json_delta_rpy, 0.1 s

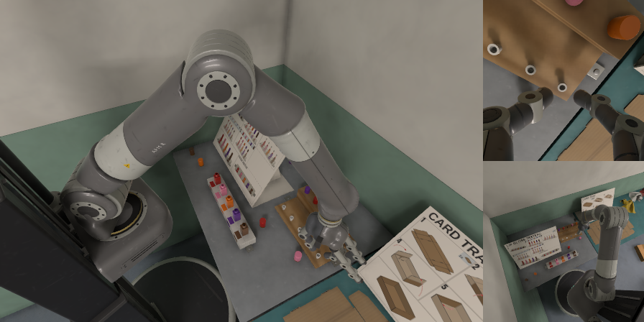R 453 -389 63, 1 -6 -100, 18 -98 6, 25, tips 0 -25 176, 30 116 165, 0 23 178, -30 122 159. Base. Camera 47 -483 831, 47 51 -72, 71 -70 -3

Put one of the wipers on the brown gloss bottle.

{"arm": {"position": {"x": -0.1, "y": -0.1, "z": -3.5}}}
